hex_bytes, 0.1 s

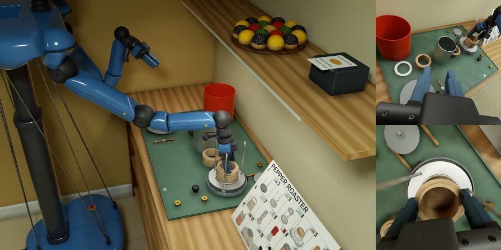R 190 1034 1270, 21 98 -6, -26 0 -96, 78. L -153 782 1734, 75 55 -38, -37 -13 -92, 28. Base. Camera 1156, 1 55 84, 100 -1 0

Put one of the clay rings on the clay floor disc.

800800800800800800024800800800800800800B33800800800
